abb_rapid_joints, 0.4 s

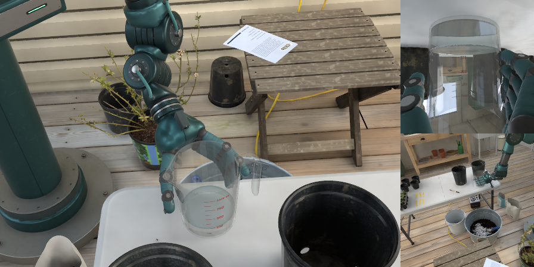R joints -20 74 100 46 -39 -36, 741 58 635, 84 -28 -47, 32 95 0, 117, tips 0 -76 144, 35 54 147, 12 58 147, -12 60 147, -35 69 149. Camera 1108 -307 1270, -51 50 -70, 74 68 -5
MoveAbsJ [-20.4,73.5,99.8,45.6,-38.9,-36.4], vmax, fine, tool0;
g_MoveTo 116.7;
Set_thumb [0.0,-76.0,143.9];
Set_index [34.5,53.9,147.4];
Set_middle [11.5,58.1,147.2];
Set_ring [-11.5,59.7,147.2];
Set_little [-34.5,68.9,148.6];

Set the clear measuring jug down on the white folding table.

MoveAbsJ [-20.4,73.5,99.7,45.5,-38.7,-36.6], vmax, fine, tool0;
g_MoveTo 125.1;
Set_thumb [0.0,-76.0,144.9];
Set_index [34.5,65.5,147.4];
Set_middle [11.5,68.9,147.2];
Set_ring [-11.5,69.5,147.2];
Set_little [-34.5,71.3,148.6];
